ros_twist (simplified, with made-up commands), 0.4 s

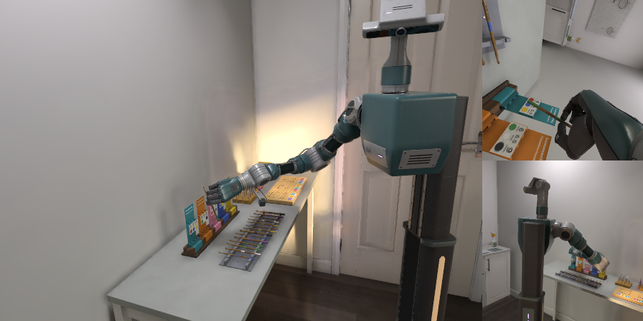R 628 -189 193, 88 -29 -37, 35 93 9, 0, tips 18 36 106, 19 53 108, 7 44 70, -10 41 62, -21 39 57. Base. Camera 523 851 625, -3 -96 -26, -100 4 -5

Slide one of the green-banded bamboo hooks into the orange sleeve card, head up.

twist: {linear: {x: 0.051, y: -0.064, z: 0.071}, angular: {x: -0.36, y: -0.81, z: -0.16}}
gripper: {position: 0.000}
thumb: {thumb_x: 0.000, thumb_y: 0.000, thumb_z: 0.000}
index: {index_x: 0.000, index_y: 0.000, index_z: 0.000}
middle: {middle_x: 0.000, middle_y: 0.000, middle_z: 0.000}
ring: {ring_x: 0.000, ring_y: 0.000, ring_z: 0.000}
little: {little_x: 0.000, little_y: 0.000, little_z: 0.000}
cmd_vel: {linear: {x: 0.000, y: 0.000}, angular: {z: 0.000}}
